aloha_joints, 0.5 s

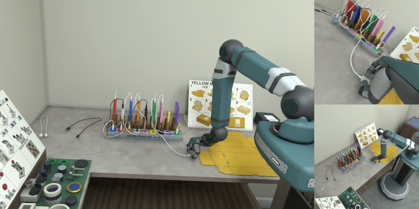R joints 63 67 123 -51 18, 282 -380 -1, 21 0 -98, 22 -97 5, 4, tips 18 33 107, 20 59 108, 6 44 63. Torso joints 767. Base. Camera 585 742 707, -9 -93 -37, -99 6 10
[1.098, 1.161, 2.142, -0.881, 0.315, 0.04, 0.018, 0.033, 0.107, 0.020, 0.059, 0.108, 0.006, 0.044, 0.063, 0.767, 0.000, 0.000, 0.000]

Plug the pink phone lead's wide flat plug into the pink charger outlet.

[1.068, 1.143, 2.120, -0.821, -0.044, 0.00, 0.019, 0.049, 0.097, 0.021, 0.043, 0.098, 0.006, 0.045, 0.063, 0.767, 0.000, 0.000, 0.000]
